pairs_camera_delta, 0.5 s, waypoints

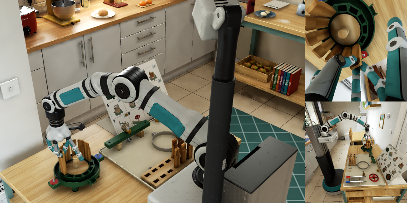R -388 217 1706, 1 85 52, -68 39 -62, 6, tips 0 -11 146, 96 -31 142, 7 10 146, -6 9 147, -89 -29 145. Base. Camera 1251, 0 -85 -52

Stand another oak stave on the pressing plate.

position x=+0 y=+20 z=+13 grip=-6 thumb thumb_x=+0 thumb_y=+12 thumb_z=-7 index index_x=+0 index_y=+0 index_z=+0 middle middle_x=-6 middle_y=-9 middle_z=-6 ring ring_x=+6 ring_y=-12 ring_z=-8 little little_x=+0 little_y=+0 little_z=+0 | base forward=+0 left=+0 turn_left=+0.0
